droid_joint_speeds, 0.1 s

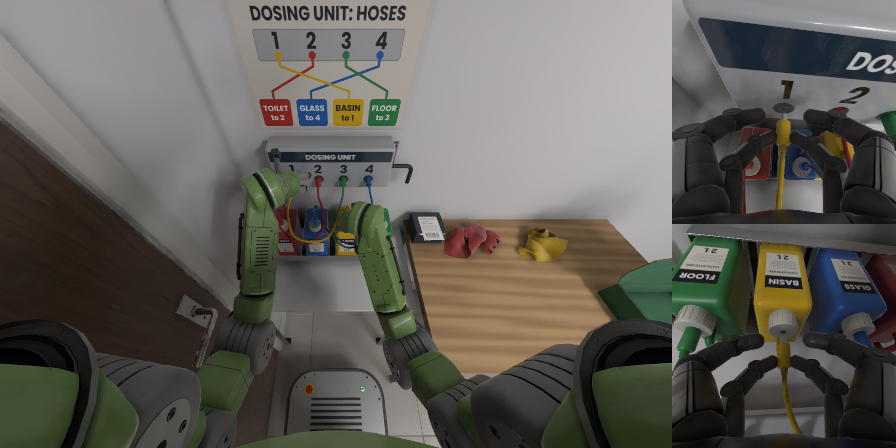R joints -20 -2 30 99 138 109 66, 583 -47 249, 61 9 -78, -12 99 2, 37, tips 18 -27 131, 18 27 131, -18 14 144, -18 -15 145. L joints -8 -11 59 87 146 99 -111, 637 136 378, 80 -4 -60, 1 -100 8, 37, tips 18 26 131, 18 -26 131, -18 -15 145, -18 14 145. Torso joints 744. Base. Head 0 52. Camera 109 0 844, 61 0 -79, 0 -100 0

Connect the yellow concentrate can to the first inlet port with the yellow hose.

[-0.02, -0.01, -0.04, 0.02, -0.01, -0.09, 0.10, 0.71, 0.000, 0.000, 0.000, 0.000, 0.000, 0.000, 0.000, 0.000, 0.000, 0.000, 0.000, 0.000, 0.01, 0.03, -0.01, -0.02, 0.01, -0.01, 0.00, 0.71, 0.000, 0.000, 0.000, 0.000, 0.000, 0.000, 0.000, 0.000, 0.000, 0.000, 0.000, 0.000, 0.000, 0.000, 0.000, 0.00, 0.00, 0.00]
